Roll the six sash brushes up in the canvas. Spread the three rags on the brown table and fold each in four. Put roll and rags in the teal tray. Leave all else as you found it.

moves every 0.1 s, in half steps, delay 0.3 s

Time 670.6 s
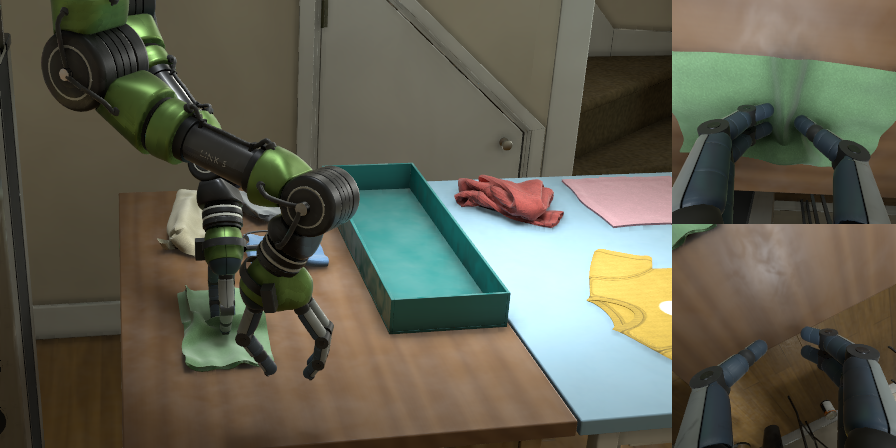C524 R489677537517599503597484484037t500473645i512526646m488526646e425591570 L461697602500600500519500402020t500519645i512482647m488481647e411591671

Lt500495500i500505500m500505500
Lt500495500i500505500m500505500
Lt500495500i500505500m500505500
Lt500495500i500505500m500505500
Lt500500499i500506500m500506500
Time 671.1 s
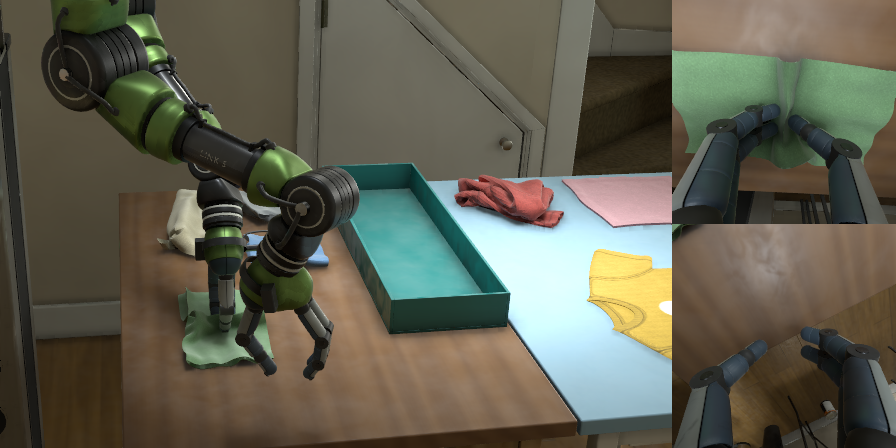C524 R489677537517599504597484484037t500473645i512526646m488526646e425591570 L461697602500600500519500402007t500512646i512489647m488488647e411591671

Lt500500499i500507499m500506499
Li500502499m500507499
Lm500507499
Lt500499499m500507499
Lt500495498i500506498m500504498
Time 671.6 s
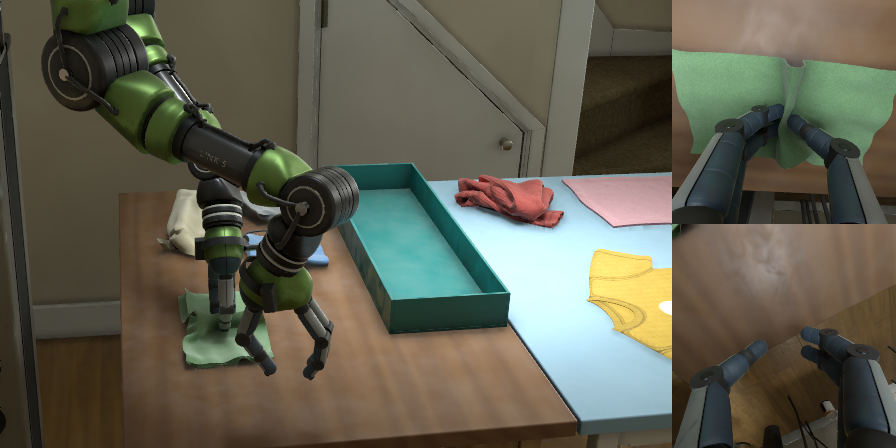C524 R489677537517599503597484484037t500473645i512526646m488526646e425591570 L461697602500600500519500402002t500513646i512493647m488493647e411591671

Lt500490496i500510497m500507496
Lt500486494i500512495m500510495
Lt500486494
hold
hold
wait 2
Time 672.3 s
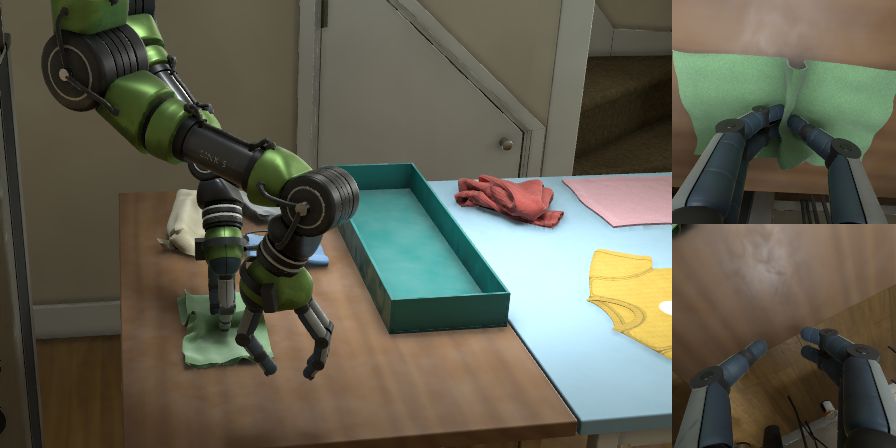C524 R489677537517599503597484484037t500473645i512526646m488526646e425591570 L461697602500600500519500402000t500512645i512494647m488495647e411591671

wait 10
L497494502
L497482502
L497466502
L499452503
L500446504502500499500
L500444504
L501444506
L502446508503500498500
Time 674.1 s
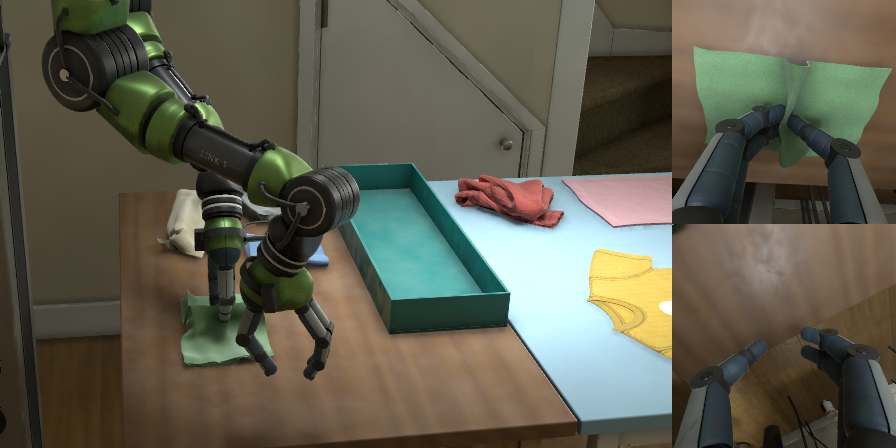C524 R489677537517599504597484484037t500473645i512526646m488526646e425591570 L461691602500600500519500402000t500512645i512494647m488495647e407591675

L503446510
L504448511503500496500
L507448517504498495500
L507450521
L511452524505500497500
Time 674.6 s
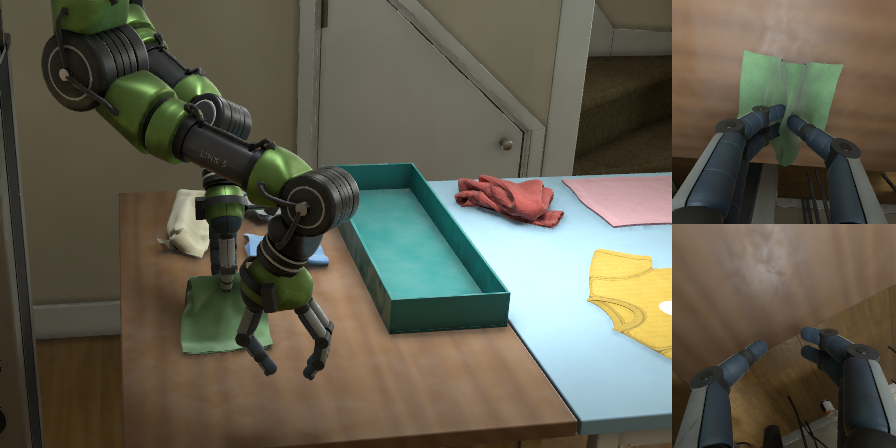C524 R489677537517599504597484484037t500473645i512526646m488526646e425591570 L462679604501600502519502402000t500512645i512494647m488495647e403591680

L512454530505500497500
L514460533506500494500
L514464538506500494500
L516470541506500494500
L517474543507500496500
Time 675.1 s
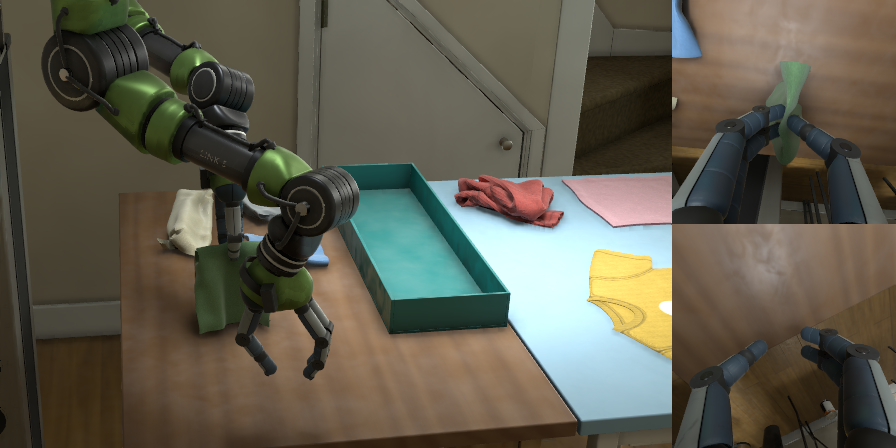C524 R489677537517599504597484484037t500473645i512526646m488526646e425591570 L464669608504600505519504402000t500512645i512494647m488495647e400591683

L519478547507500496500
L519482547507500496500
L519486549507500496500
L520490551
L520492551504498495500
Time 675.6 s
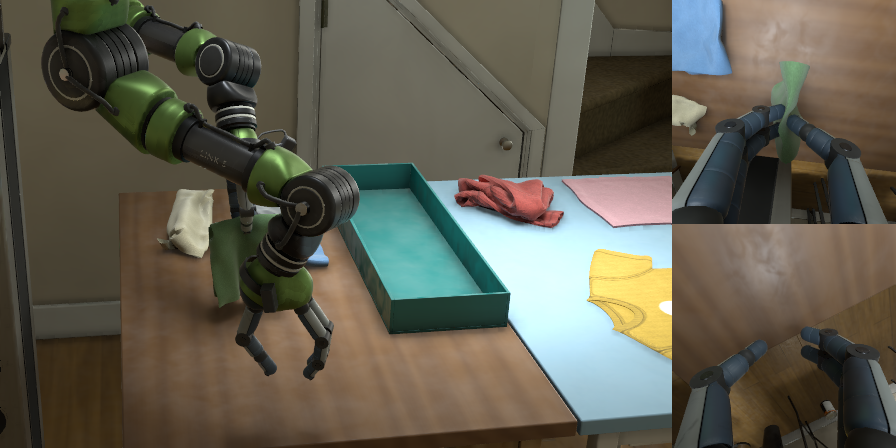C524 R489677537517599503597484484037t500473645i512526646m488526646e425591570 L469662618508599510520508402000t500512645i512494647m488495647e396591685

L520494548504498495500
L516496541504500495500
L511498533503500498500
L505500520
L500500509502500499500
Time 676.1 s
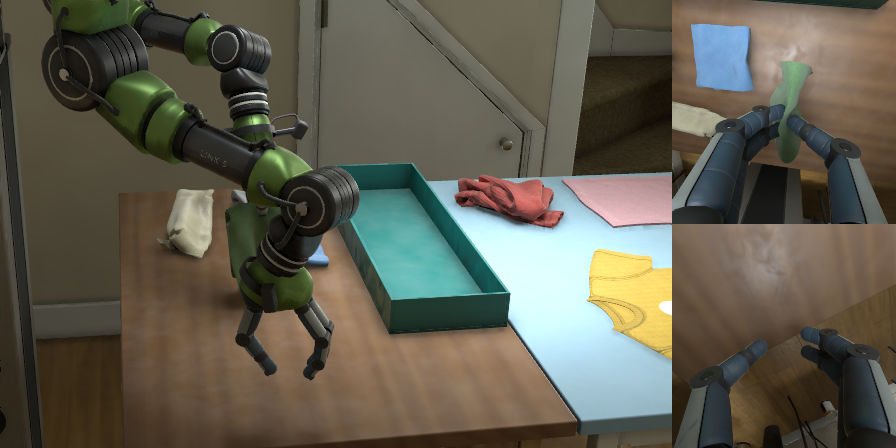C524 R489677537517599503597484484037t500473645i512526646m488526646e425591570 L474660629510599513521511403000t500511645i512494647m488495647e393590686

hold
hold
hold
hold
hold
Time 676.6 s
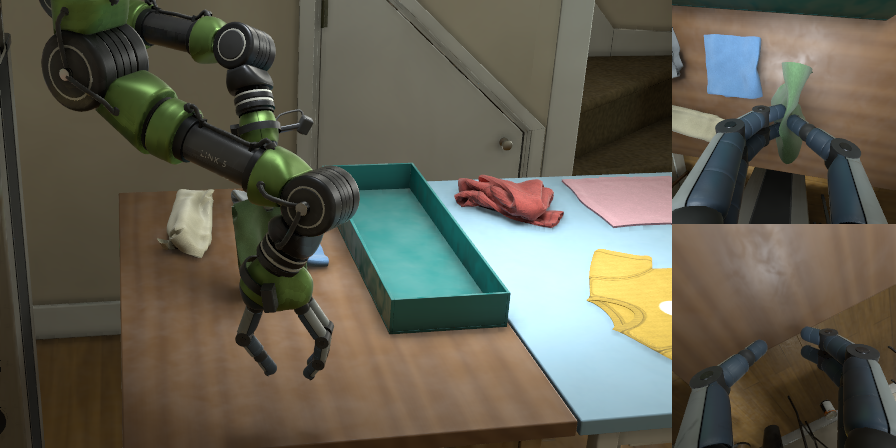C524 R489677537517599503597484484037t500473645i512526646m488526646e425591570 L475660633511598514521512403000t500511645i512494647m488495647e392590686

hold
hold
hold
hold
hold
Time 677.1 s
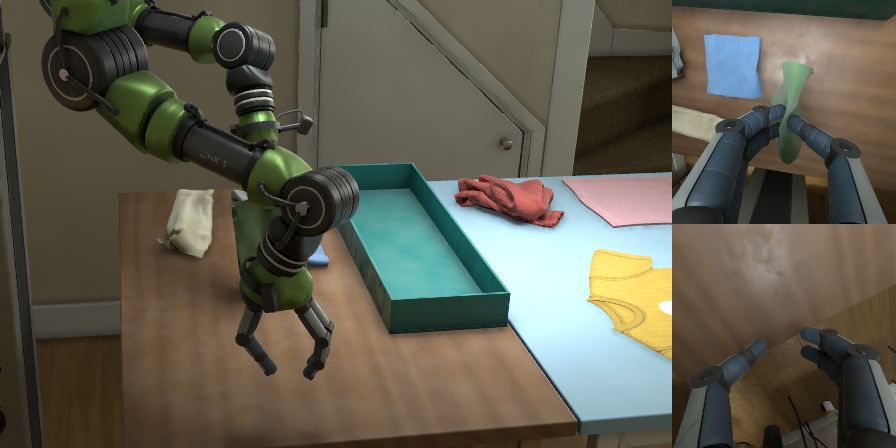C524 R489677537517599503597484484037t500473645i512526646m488526646e425591570 L475660633511598514521512403000t500511645i512494647m488495647e392590686

hold
hold
hold
hold
hold
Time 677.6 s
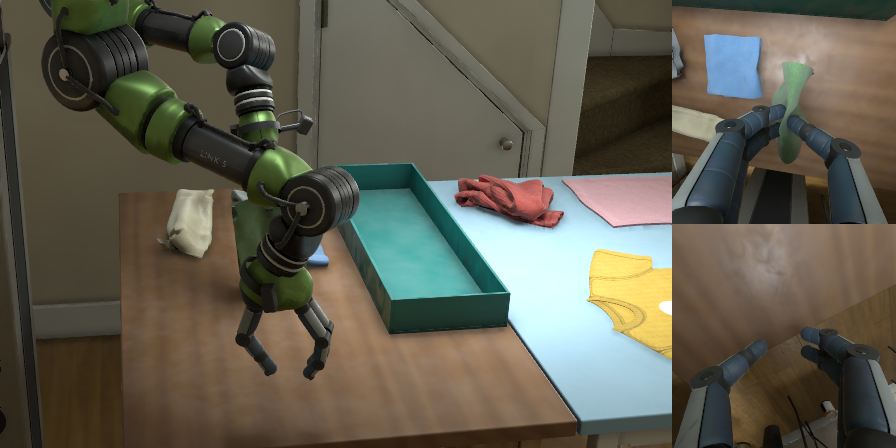C524 R489677537517599503597484484037t500473645i512526646m488526646e425591570 L475660633511598514521512403000t500511645i512494647m488495647e392590686

hold
hold
hold
L497510499503500501500
L497522499
L499530494504500503500
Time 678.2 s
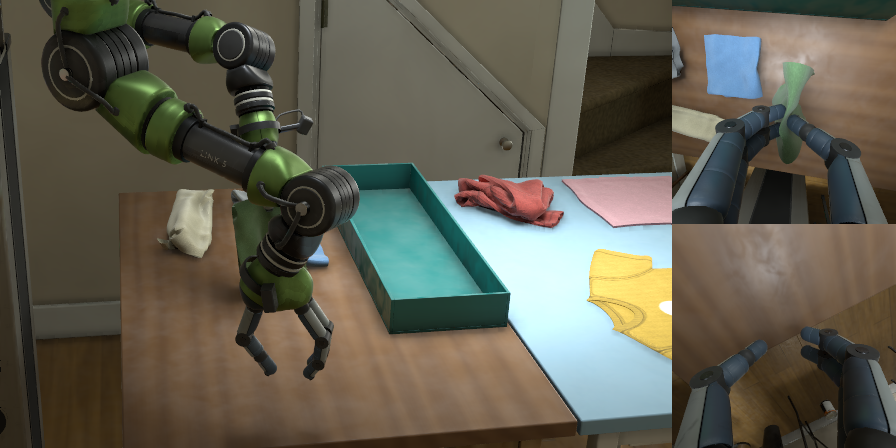C524 R489677537517599503597484484037t500473645i512526646m488526646e425591570 L475660633511598514521512403000t500511645i512494647m488495647e392590686

L499532487505500502500
L500528479506498503500
L502524476506498503500
L500520472506498503500
L502516471506500503500
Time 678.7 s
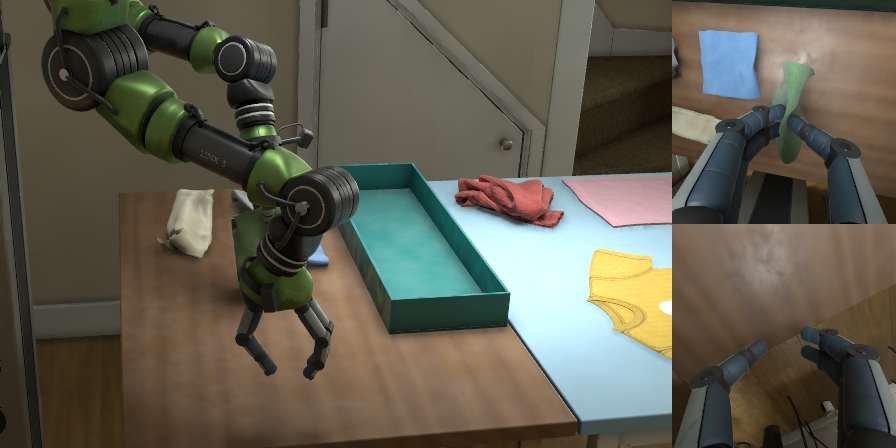C524 R489677537517599503597484484037t500473645i512526646m488526646e425591570 L476666631510598518521516403000t500511645i512494647m488495647e396591684

L501516469506500503500
L503514469
L503514469504500503500
L503514469506500503500
L503516469
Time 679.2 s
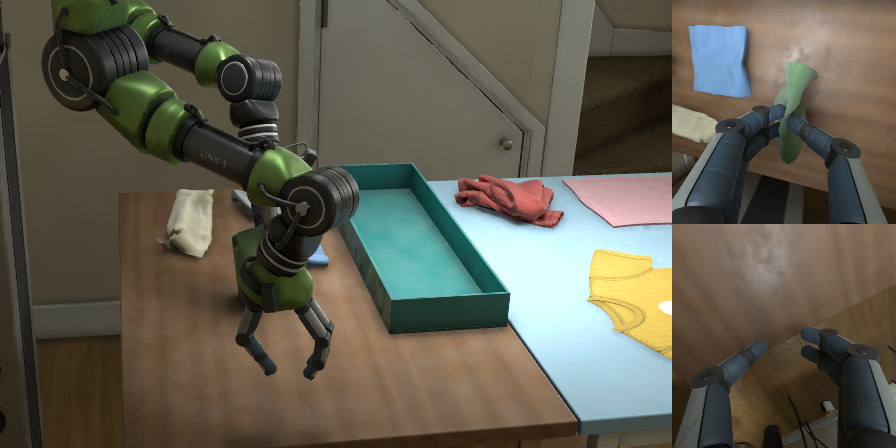C524 R489677537517599503597484484037t500473645i512526646m488526646e425591570 L476670624507597523521521405000t500511645i512494647m488495647e403591680

L501518469506498503500
L502520471
L500522472504500503500
L501524474504500503500
L501526474504500503500
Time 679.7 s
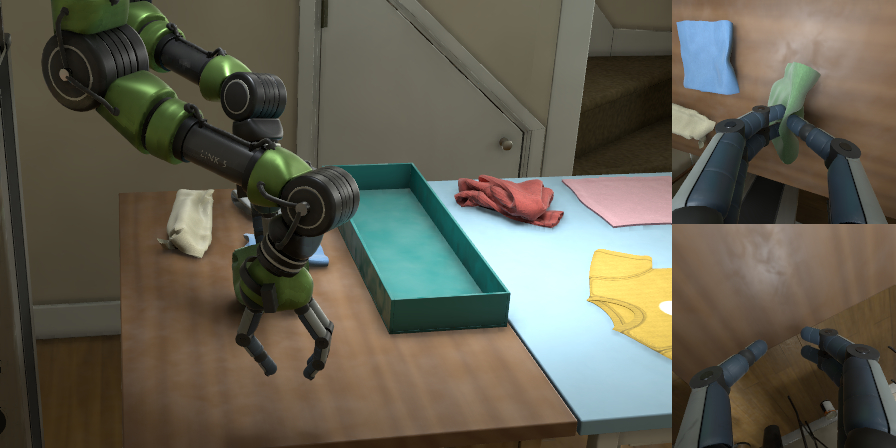C524 R489677537517599503597484484037t500473645i512526646m488526646e425591570 L477674617504596528521526406000t500511645i512494647m488495647e410591674

L502526476504500503500
L502526476504500503500
L501526477
L500528475503500501500
L501526477503500501500
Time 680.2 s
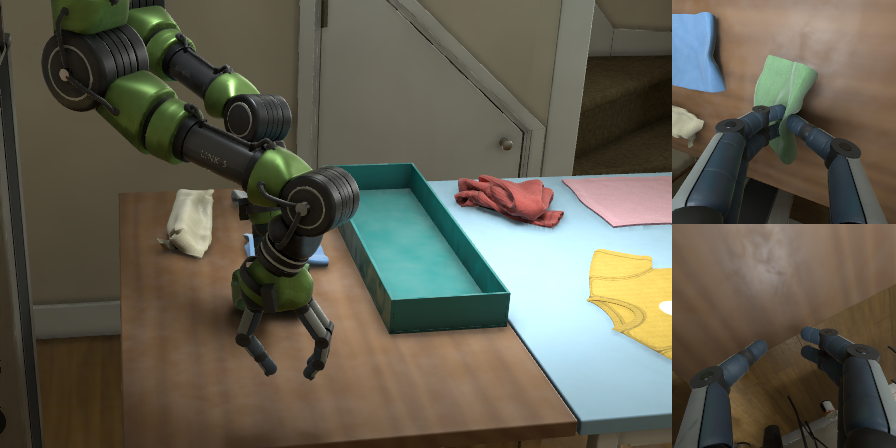C524 R489677537517599503597484484037t500473645i512526646m488526646e425591570 L478680611502595531521530407000t500511645i512494647m488495647e416590667

L501526477503500501500
L501526477504500503500
L501526477
L502526476
L502526476501500502500
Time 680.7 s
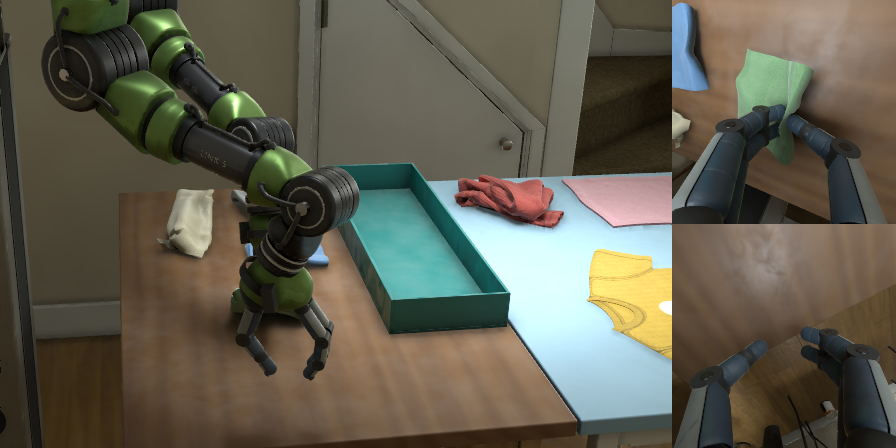C524 R489677537517599503597484484037t500473645i512526646m488526646e425591570 L479687606501594534520533408000t500511645i512494647m488495647e423588659

L501524474501500502500
L502522471502500503500
L504520470
L504516470501500502500
L501510481
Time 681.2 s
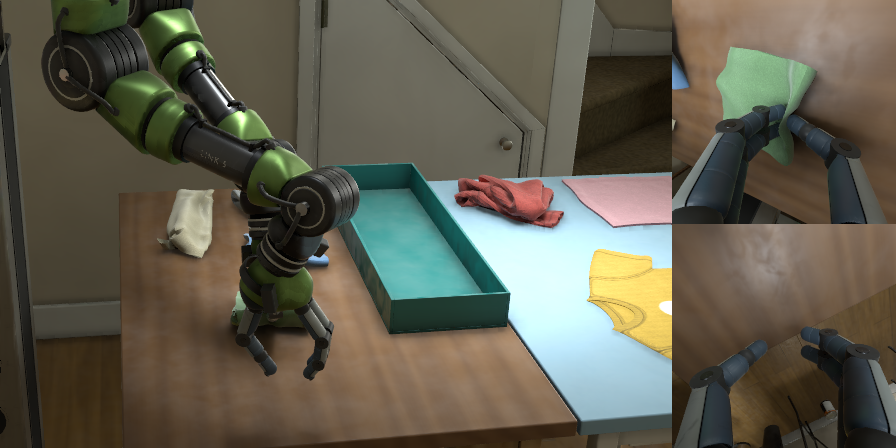C524 R489677537517599503597484484037t500473645i512526646m488526646e425591570 L479693600499594535520535408000t500511645i512494647m488495647e431583648

hold
L497500499
hold
hold
L499496498t500488495m500510495
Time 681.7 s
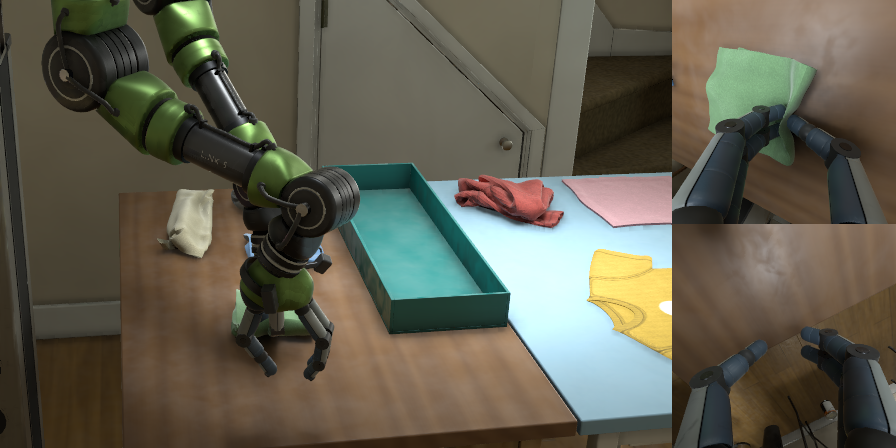C524 R489677537517599504597484484037t500473645i512526646m488526646e425591570 L480695595498593536519536409000t500511645i512494647m488495647e438576639

L500496496t500494497i500503498m500503497
L500496496497500499500t500507500i500489500m500489499
L500496496t500516501i500480500m500480500
L498496497497500499500t500518501i500480500m500480500
L499494494497500499500t500511500i500487500m500487500
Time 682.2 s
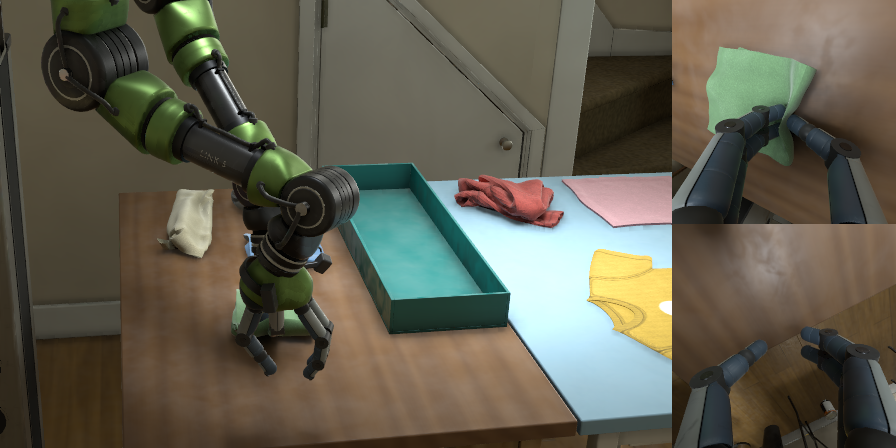C524 R489677537517599504597484484037t500473645i512526646m488526646e425591570 L480695595498593536519535408002t500512644i512492646m488492646e438575638

L497496495497500499500t500504500
L500496496497500499500
hold
hold
hold
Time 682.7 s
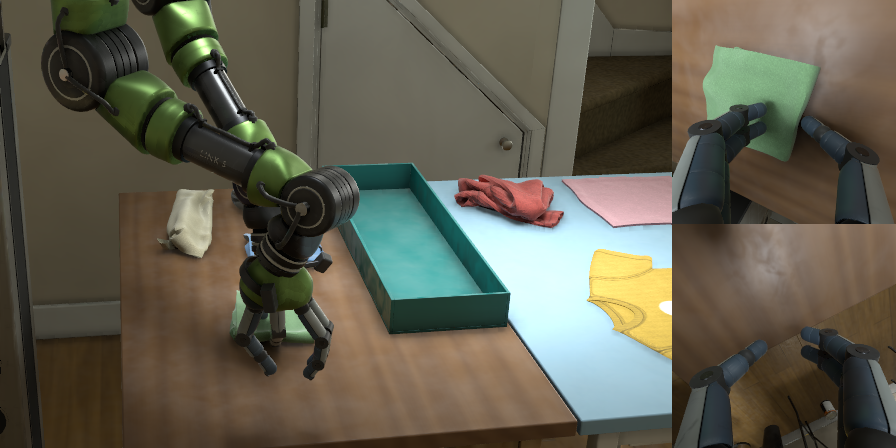C524 R489677537517599503597484484037t500473645i512526646m488526646e425591570 L480694593499594534520533408038t500528645i512473646m488473646e438576639

L497484502
L497470504497500499500
L495456507495500498500
L495450512492500498500
L494452515490500499500
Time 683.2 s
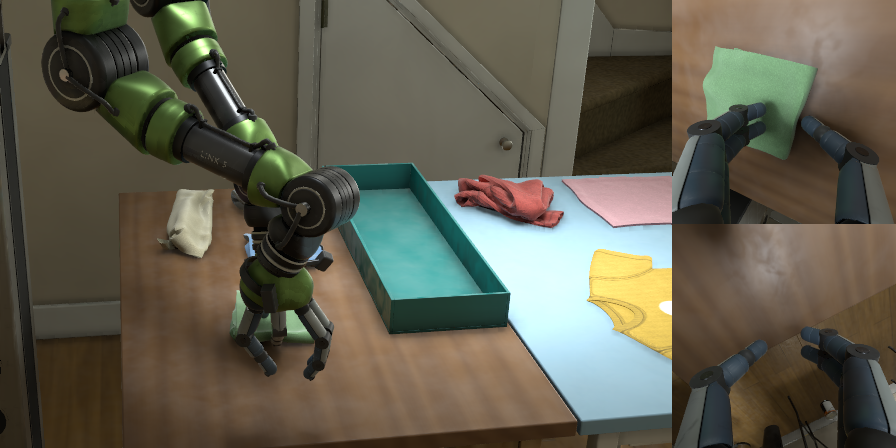C524 R489677537517599504597484484037t500473645i512526646m488526646e425591570 L481692593499594533519533407038t500528646i512473646m488473646e435579642

L493458520489500497500
L489462534486500496500
L485460550484502493500
L482462561483502494500
L478466567483502494500
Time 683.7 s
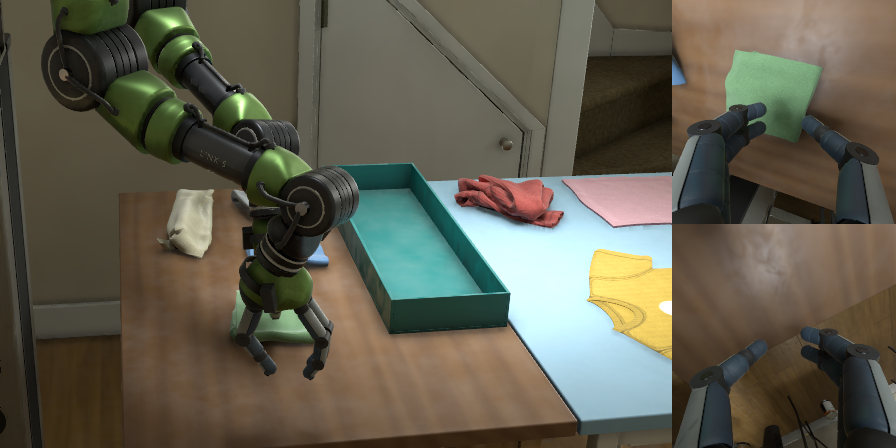C524 R489677537517599504597484484037t500473645i512526646m488526646e425591570 L480682596501597525520525405038t500528646i512473646m488473646e423587657

L478472570485500494500
L480476571487500493500
L481480573487500493500
L481482573488502495500
L479484574488502495500
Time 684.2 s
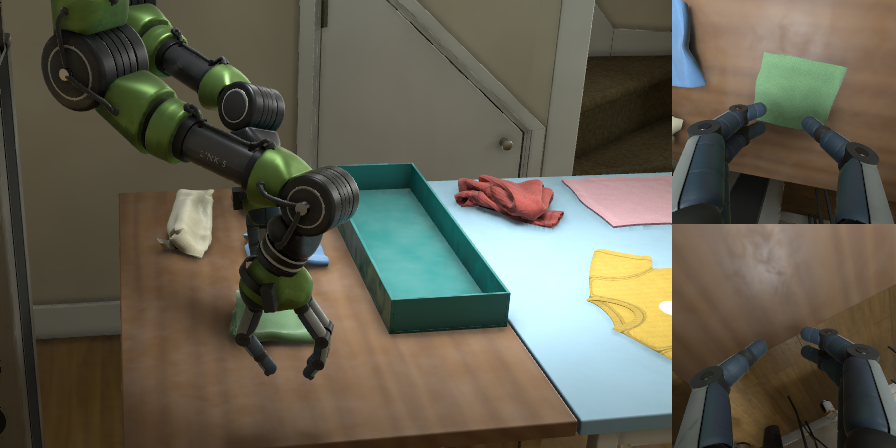C524 R489677537517599504597484484037t500473645i512526646m488526646e425591570 L476675611506599513520511403038t500528646i512473646m488473646e408591675

L479486569490502494500
L481490559491500496500
L484492546494500497500
L492496527
L495498512
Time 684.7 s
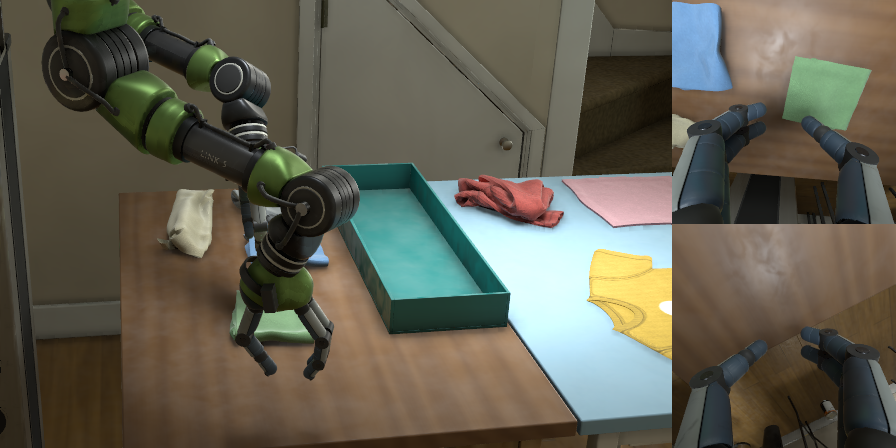C524 R489677537517599504597484484037t500473645i512526646m488526646e425591570 L472671626509599503519502402038t500528646i512473646m488473646e393590685

hold
L498500501
hold
L498500501
R498508501e498510501 L498508501e500510500
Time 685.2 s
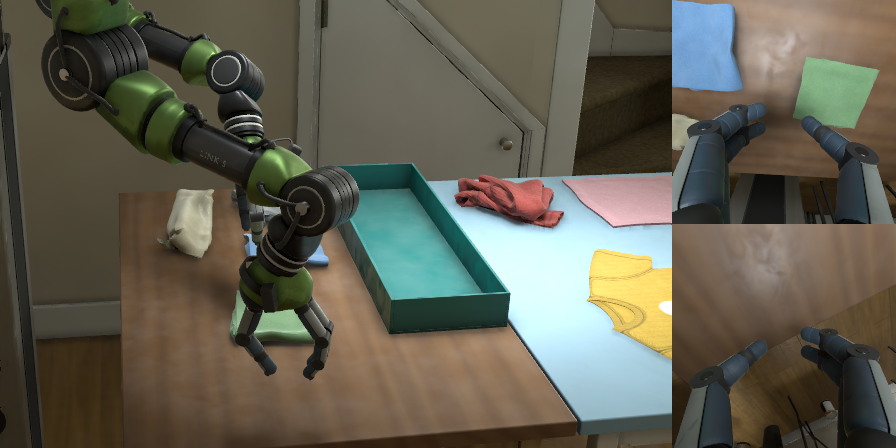C524 R489677537517599503597484484037t500473645i512526646m488526646e425591570 L471671629510599502519500402038t500528646i512473646m488473646e390590686

R498522501e498524501 L498522501e500524500
R498534501e498536501 L498534501e500536500
R498532501e498536501 L498534501e500536500
R498520501
L498508501
hold
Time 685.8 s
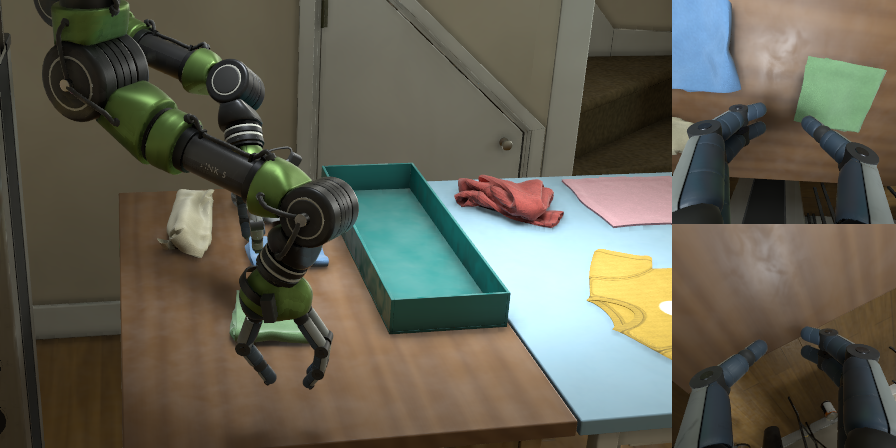C524 R489682537517599503597484484037t500473645i512526646m488526646e425596570 L471676629510599502519500402038t500528646i512473646m488473646e390595686

hold
hold
R496496521501498497500t500496500i500504500m500504500 L495500512500506500500t500504500i500497500m500496500
R491494544502496499500t500488500i500512500m500512500 L492500523502514499500t500512500i500488500m500488500
R482490579503492498500t500480500i500520500m500520500 L487502542503524496500t500520500i500480500m500480500
R476488601503490498500t500476500i500524500m500525500 L482502554503532496500t500523500i500476500m500476500
